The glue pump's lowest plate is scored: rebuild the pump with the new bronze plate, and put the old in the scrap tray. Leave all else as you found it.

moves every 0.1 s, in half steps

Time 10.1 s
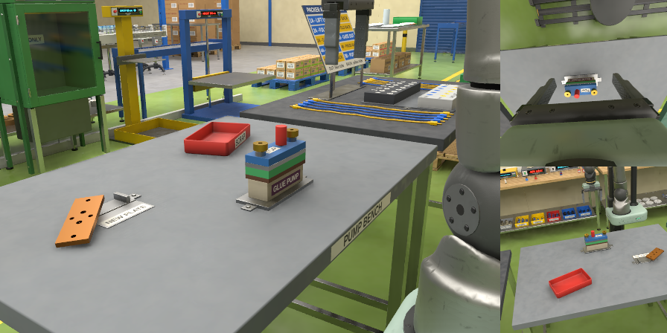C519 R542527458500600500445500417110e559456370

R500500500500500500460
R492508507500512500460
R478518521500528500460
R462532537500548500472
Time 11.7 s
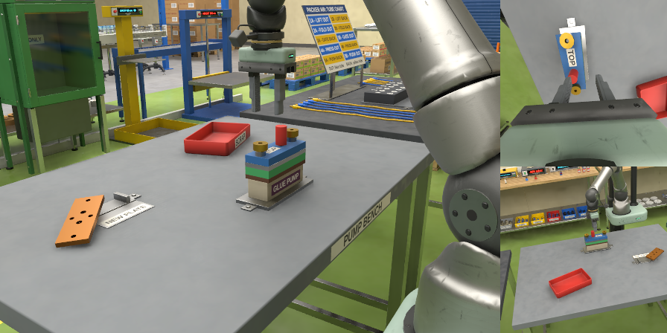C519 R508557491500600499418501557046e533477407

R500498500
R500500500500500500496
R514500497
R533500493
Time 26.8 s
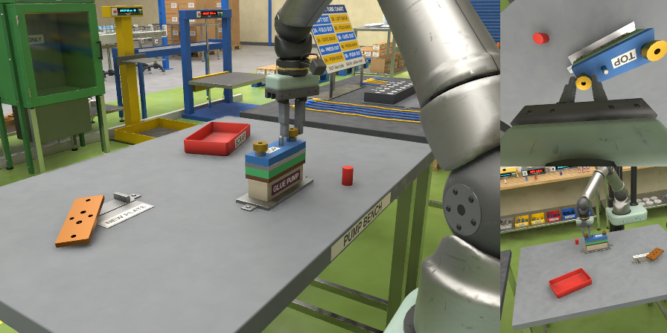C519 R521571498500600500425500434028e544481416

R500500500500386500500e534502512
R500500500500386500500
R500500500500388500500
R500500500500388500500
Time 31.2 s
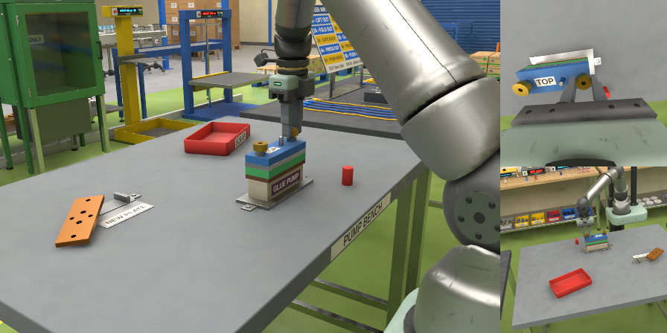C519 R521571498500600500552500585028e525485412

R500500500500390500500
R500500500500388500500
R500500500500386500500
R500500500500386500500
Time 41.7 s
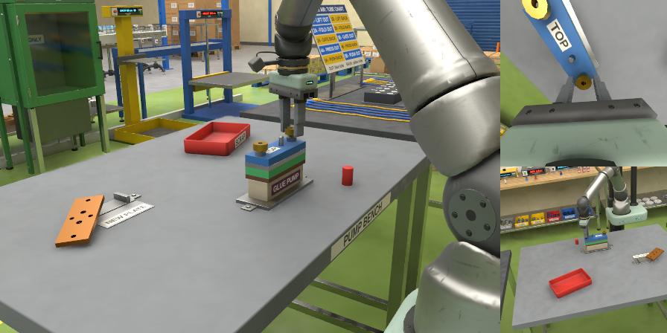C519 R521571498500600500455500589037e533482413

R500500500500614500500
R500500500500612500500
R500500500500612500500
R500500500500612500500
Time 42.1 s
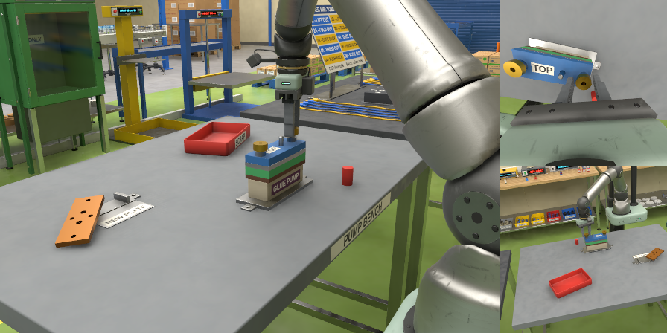C519 R521571498500600500540500592037e526484412

R500500500500604500463
hold
R500502500500494500500
R500500500500438500500
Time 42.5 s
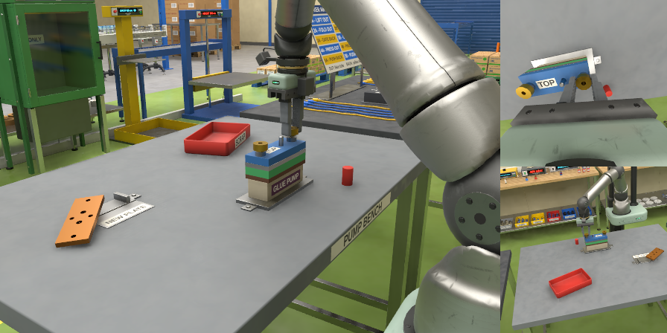C519 R521571498500600500560500580028e523485411

R500500500500402500500
R500500500500388500500
R500500500500386500500
R500500500500388500500
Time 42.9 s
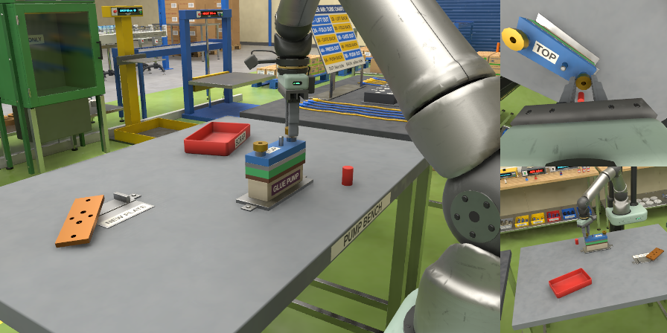C519 R521571498500600500479500598028e529483412

R500500500500388500500
R500502500500386500500
R500502500500386500500
R500502500500386500500
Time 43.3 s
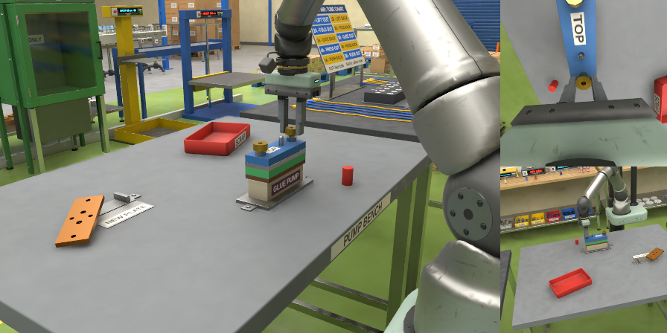C519 R521571498500600500412500547028e536481414

R500502500500386500500
R500502500500388500500
R500502500500388500500
R500502500500386500500
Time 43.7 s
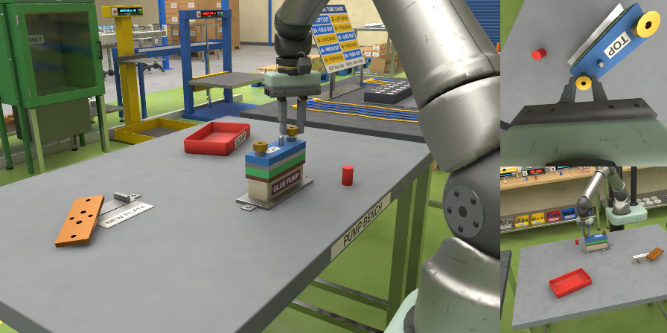C519 R521570498500600500407500463028e542481415

R500502500500386500500
R500502500500386500500
R500500500500386500500
R500500500500386500500
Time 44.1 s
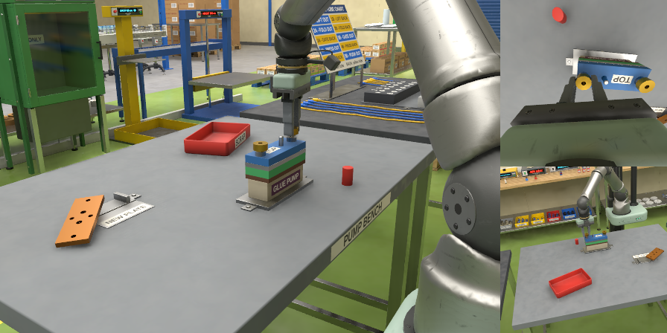C519 R521570498500600500470500405028e547481417

R500500500500388500500
R500498500500388500500
R500498500500386500500
R500496500500386500500e534504512
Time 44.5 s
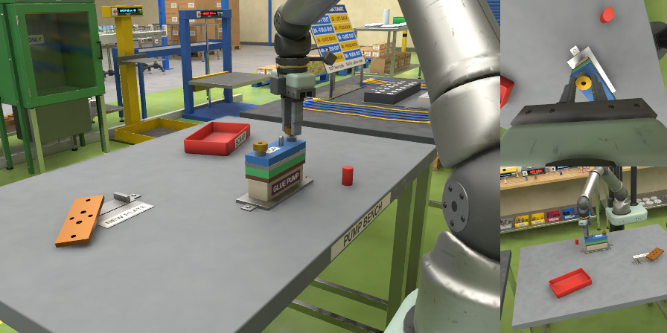C519 R521570498500600500554500416028e553481419

R500496500500388500500
R500498500500388500500
R500500500500394500500
R500500500500436500500
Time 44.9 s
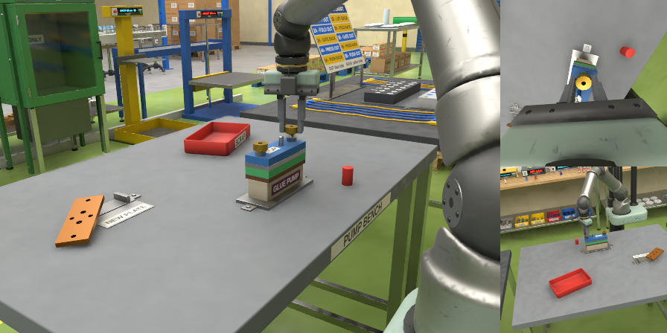C519 R521570498500600500598500479028e560483421

R500500500500478500500
hold
hold
R503484501500508500500
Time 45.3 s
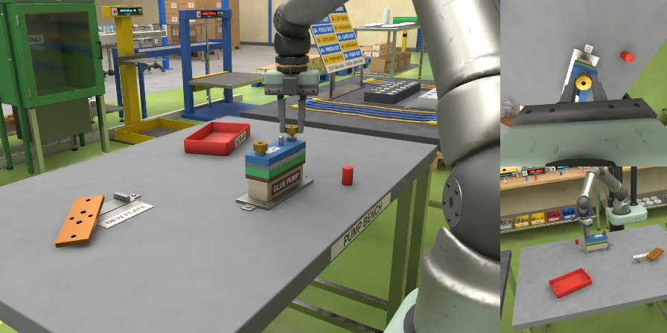C519 R521569498500600500599500483028e560483421

R503470503500520500500
R515484512500546500500
R528510524500572500500
R533528529500588500500
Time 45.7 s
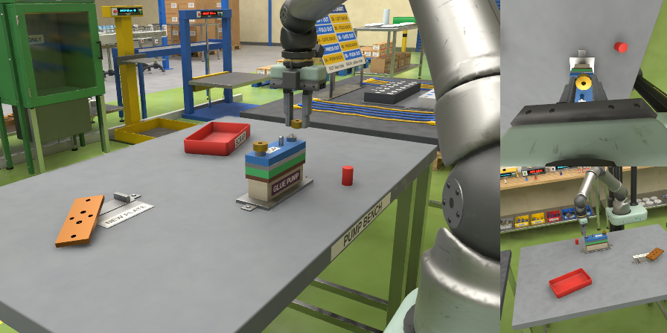C519 R526568502500600500583500444028e559483421

R533536527500596500500
R531538527500598500500
R531540527500598500500
R528542524502596499500
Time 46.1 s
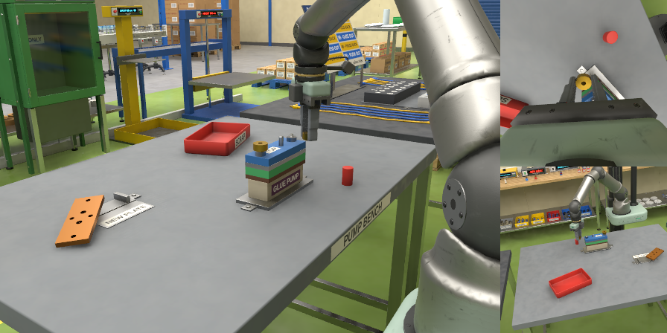C519 R533577508500600500522500402028e556488425

R528542524502598499500
R527544522500598500500
R527544522500596500500
R524546521500596500500
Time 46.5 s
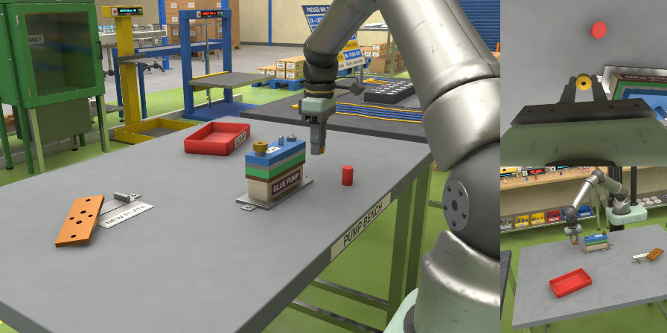C519 R539587513500600500449500414028e553493430

R524546519500596500500
R519544517500590500500
R514542510500576500500
R508534504502546499500
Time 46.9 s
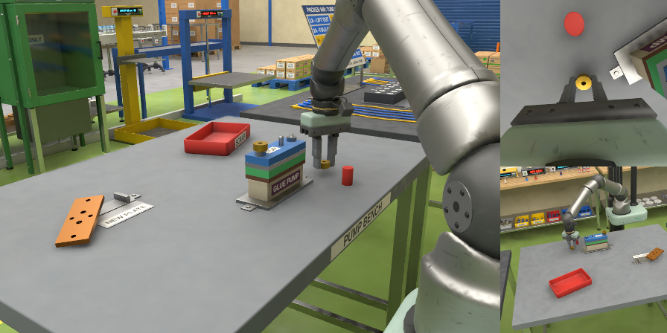C519 R542597516500600500408500460028e550500434

R503524501502518499500
R500512500
hold
R500502500
hold
R500502500500500500514
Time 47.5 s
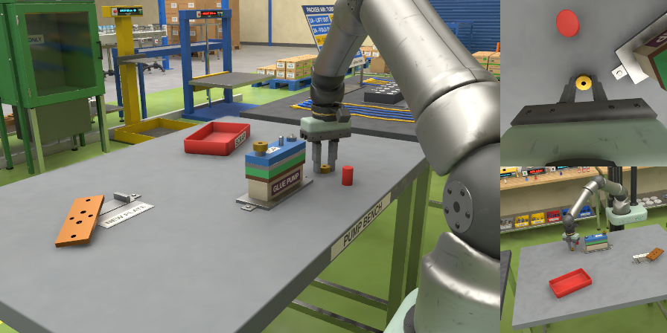C519 R542599516500600500407500463028e549501434

hold
hold
hold
R500496500
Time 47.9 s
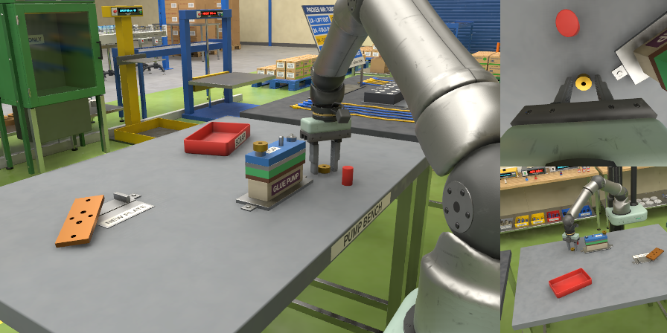C519 R542599516500600500407500464042e549501434

R500478500
R499458498500504500500
R494440494500532500500
R487428486500562500500
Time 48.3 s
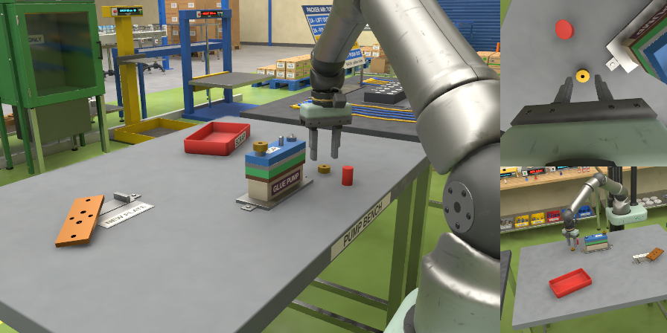C519 R541589515500600500402500480042e548497432

R472426469498582501500
R464430457498594501500
R456438452500600500500
R452444447500600500500
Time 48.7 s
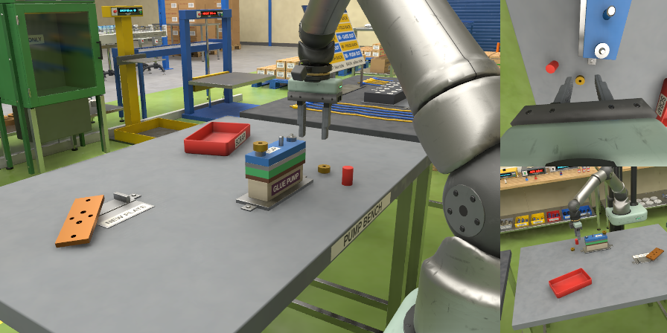C519 R533574505500600501414499550042e540487421

R450450441499600498500
R449456439497600499500
R447460438500600500500
R445464439500600500500
